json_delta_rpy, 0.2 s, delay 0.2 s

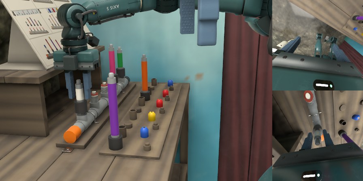R 600 -162 119, 0 0 -100, -97 26 0, 36. L 368 224 321, 0 0 -100, 0 -100 0, 110. Base. Camera 453 629 365, -1 -96 -29, -100 2 -4

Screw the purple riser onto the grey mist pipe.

{"right": {"position": {"x": -0.9, "y": 0.8, "z": 30.9}, "rotation": {"roll": 0.0, "pitch": 0.0, "yaw": 0.5}}}
